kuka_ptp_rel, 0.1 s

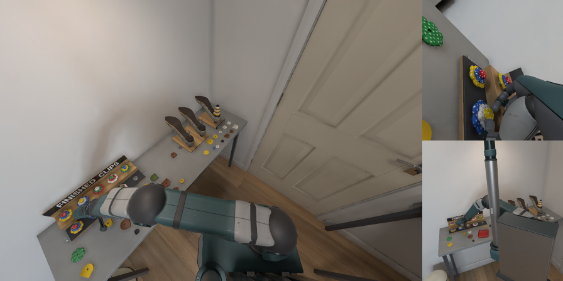R joints -83 70 64 -6 -24, 160 766 28, 28 25 -93, -21 96 20, 9, tips 17 30 106, 18 63 108, 7 45 63. Torso joints 657. Base. Camera 15 174 802, 61 1 -79, 1 -100 0

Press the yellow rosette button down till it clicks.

GRIP(17.3)
SET_thumb({thumb_x 0.9, thumb_y -1.2, thumb_z 1.0})
SET_index({index_x 0.1, index_y 1.0, index_z 0.7})
SET_middle({middle_x 0.0, middle_y 0.0, middle_z 4.0})
